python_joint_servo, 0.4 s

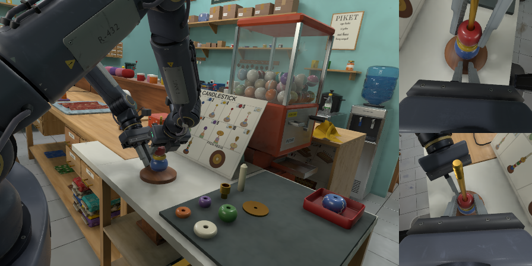R joints -20 53 -7 93 58 32 66, 515 84 92, 12 70 -70, 99 -17 0, 38. L joints 21 48 13 99 23 32 -111, 506 130 34, 14 -64 -76, -98 -21 0, 13. Torso joints 559. Base. Camera 103 -543 355, 66 71 -26, 75 -66 9
right.servo_j([-0.354, 0.923, -0.122, 1.631, 1.004, 0.567, 1.148])
right.gripper.move(0.038)
left.servo_j([0.362, 0.835, 0.218, 1.727, 0.398, 0.560, -1.942])
left.gripper.move(0.013)
torso.move(0.559)
base.move(0.000, 0.000, 0.000)

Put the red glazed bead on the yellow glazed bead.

right.servo_j([-0.356, 0.924, -0.124, 1.629, 1.002, 0.569, 1.152])
right.gripper.move(0.051)
left.servo_j([0.358, 0.848, 0.211, 1.726, 0.393, 0.547, -1.941])
